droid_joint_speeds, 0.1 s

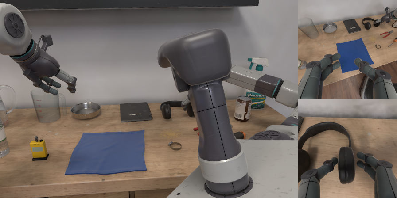R joints 89 103 -58 105 -106 74 -47, 556 -630 923, 45 -36 -82, -62 -78 0, 46, tips 0 -32 146, 12 31 147, -12 31 147. L joints 116 23 -50 80 -88 90 -94, 627 -25 1168, 29 -60 -74, -90 -43 0, 34, tips 0 27 145, 12 -25 147, -12 -25 147. Torso joints 99. Camera 51 272 1363, 61 -70 -36, -76 -65 -2

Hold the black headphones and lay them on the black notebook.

[0.00, 0.00, 0.00, 0.00, 0.00, 0.00, 0.00, 0.64, 0.000, 0.000, 0.000, 0.000, 0.000, 0.000, 0.000, 0.000, 0.000, 0.00, 0.00, 0.00, 0.00, 0.00, 0.00, 0.00, 0.81, 0.000, -0.016, 0.000, 0.000, 0.017, 0.000, 0.000, 0.017, 0.000, 0.000]
